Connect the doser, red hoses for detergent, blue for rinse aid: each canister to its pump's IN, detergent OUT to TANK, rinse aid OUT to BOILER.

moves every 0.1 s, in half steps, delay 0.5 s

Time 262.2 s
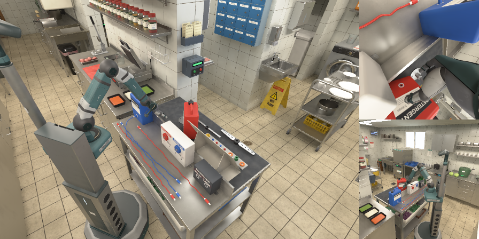C539 R474733546579560489474550582052t515501625i515592625m507543574e407612500

R503478425513536509500
R507482427513536506500
R509486426513534506500
R510488425511534505500
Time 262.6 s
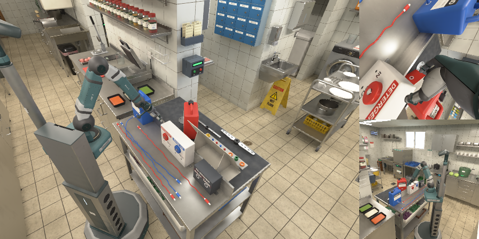C539 R469726528572566478491541591052t515501625i515592625m507543574e399603489

R514490423512536503500
R517496422512536503500
R521502420511536502500
R526506416509536501500
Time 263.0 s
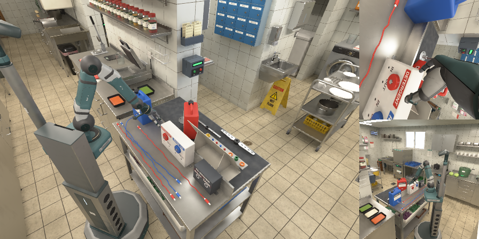C539 R469722513561572468513531594052t515501625i515592625m507543574e394599480

R531512412510536500500
R538518410508536498500
R546528405507534497500
R551536404507532497500
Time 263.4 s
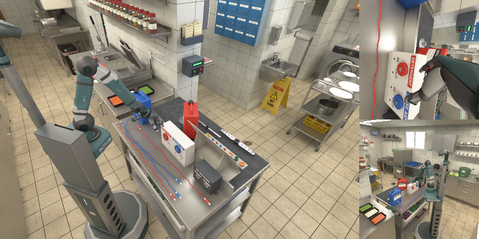C539 R471720497549577460536524590052t515501625i515592625m507543574e391597475

R555544406505530496500
R555546409502528497500
R555546409502526497500
R555546409502524497500
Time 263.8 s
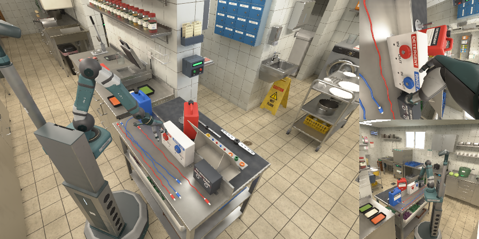C539 R477723480539580455558517580052t515501625i515592625m507543574e396599471

R555548409503524495500
R557546410502522494500
R556546412502520494500
R557546413503520495500
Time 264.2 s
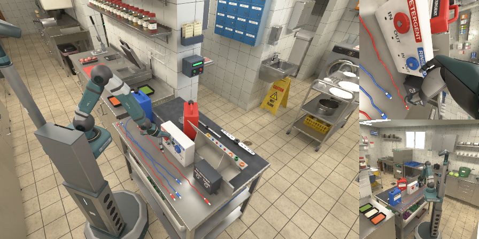C539 R487732461530582451574513566052t515501625i515592625m507543574e409605466

R560546415503520495500
R565544416503518495500
R569544421502516494500
R571542425505516493500
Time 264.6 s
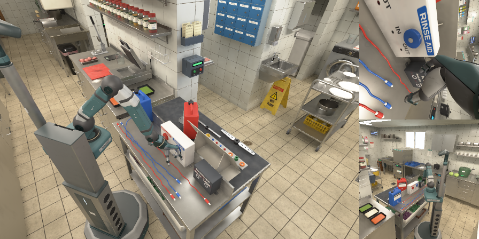C539 R498742442524582448584509553052t515501625i515592625m507543574e422614458

R574540432505514493500
R573538439505512493500
R569534448503510495500
R562528455503508495500
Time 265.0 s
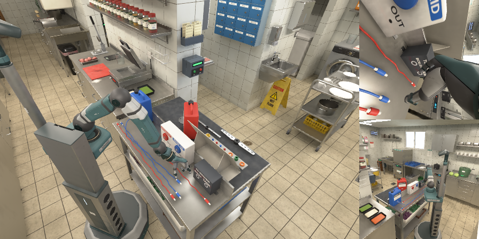C539 R511751425519583448591506541052t515501625i515592625m507543574e432626449

R553520466502506494500
R541516475501504496500
R523510487
hold
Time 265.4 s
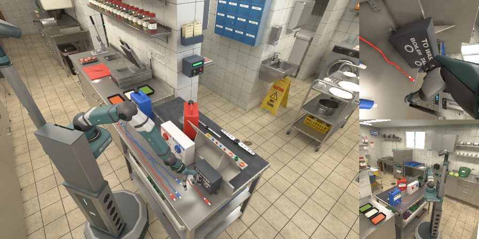C539 R525760411516584449595501531052t515501625i515592625m507543574e439641442

hold
hold
hold
R501502498
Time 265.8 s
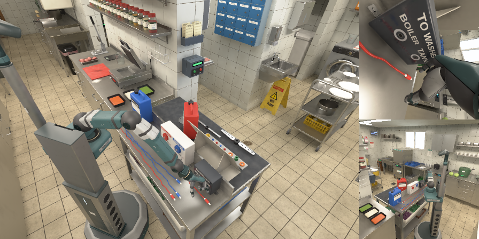C539 R535764404516585449596498527052t515501625i515592625m507543574e443652439

R506510485501504498500
R510522471503506499500
R513536470502506501500
R515542479502504501500
R515544489
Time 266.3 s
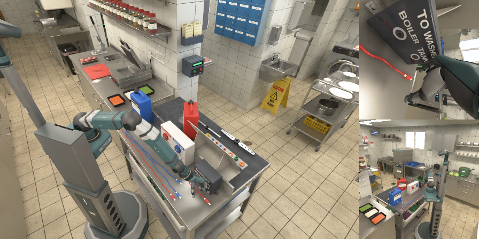C539 R536764403516585449596498527052t515501625i515592625m507543574e443654438

R513540495
R510532500
R506524502
R503512502
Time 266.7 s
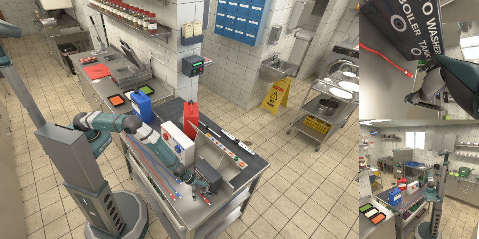C539 R537768399515585450597498524052t515501625i515592625m507543574e444660436

hold
hold
Rt500504500i500494500
hold
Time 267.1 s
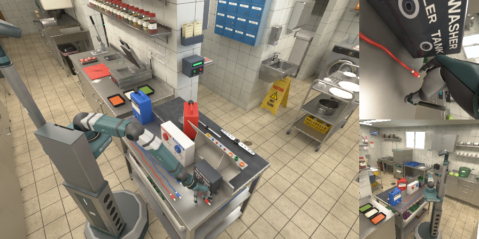C539 R540777397514586450597498523052t515501625i515592625m507543574e446669435

Ri500494500
Rt501504500i500494500
Rt501504500i500494500
Rt501504500i500494500
Rt501504500i500495500
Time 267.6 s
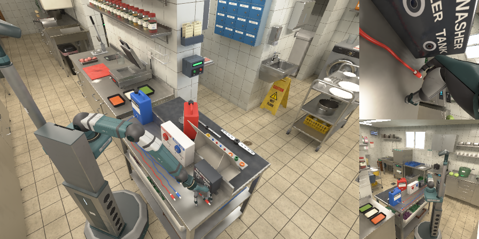C539 R540778397514586450597498524051t514501625i515591625m507543574e446671435

Rt501504500i500495500
Rt501504500i500495500
Rt501505500i500495500
Rt501505500i500495500
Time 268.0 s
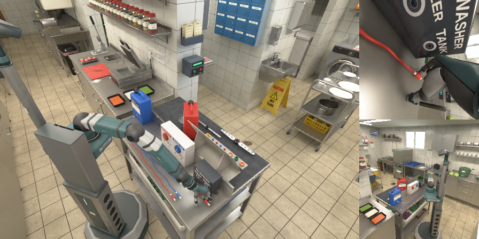C539 R540778397514585450597498524043t514505624i515583625m507543574e446671435

Rt501505500i500495500
Rt501505500i500495500
Rt501505500i500495500
Rt501505500i500495500
